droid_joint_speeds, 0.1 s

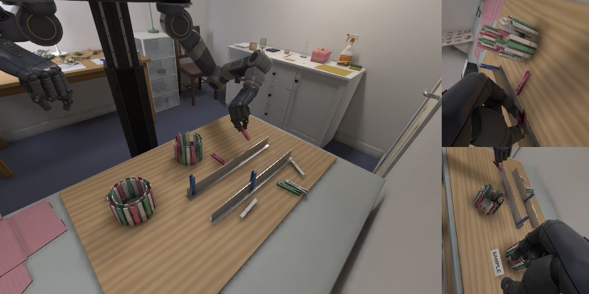R joints 67 93 -72 109 115 -71 -26, 404 -168 250, 0 0 -100, 36 93 0, 14, tips 15 26 124, 15 68 125, 7 44 74, -10 41 66, -21 39 59. L joints 90 41 -66 102 80 -89 -90, 422 332 87, 43 4 -90, -19 98 -4, 0, tips 15 -37 124, 16 -59 125, 6 -43 67, -10 -42 60, -22 -41 55. Torso joints 599. Base. Camera 942 -14 473, -70 36 -61, 42 90 4

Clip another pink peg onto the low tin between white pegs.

[0.01, 0.00, 0.00, 0.01, 0.00, 0.00, 0.00, 0.85, 0.000, 0.000, 0.000, 0.000, 0.000, 0.000, 0.000, 0.000, 0.000, 0.000, 0.000, 0.000, 0.000, 0.000, 0.000, -0.30, 0.21, 0.03, -0.11, 0.05, -0.21, 0.78, 1.00, 0.000, 0.000, 0.000, 0.000, 0.000, 0.000, 0.000, 0.000, 0.000, 0.000, 0.000, 0.000, 0.000, 0.000, 0.000, 0.000, 0.000, 0.000, 0.00]
